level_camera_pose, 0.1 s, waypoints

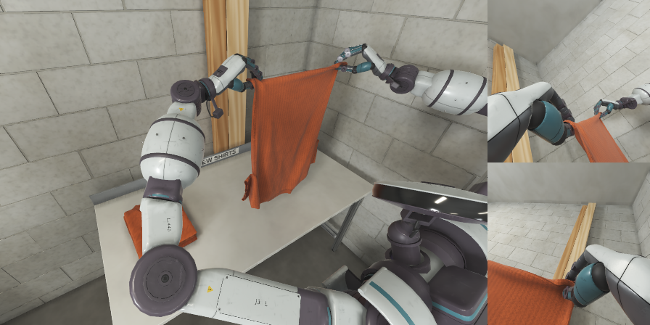R 403 238 984, -85 37 37, -28 -92 28, 0, tips 21 49 153, 29 67 155, 6 64 153. L 44 238 757, 67 42 62, -31 91 -28, 0, tips 24 -50 152, 29 -70 156, 6 -65 153. Base. Camera 1004, 1 61 79, 100 -2 0
R601560496415537537472408528000t500500500i500500500m500500500 L511559439567542562469591472000t500500500i500500500m500500500 B500500500

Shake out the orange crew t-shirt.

R601560496414537536473408529000t503524490i500483493m500494497 Lt500480492i500520492m500504498
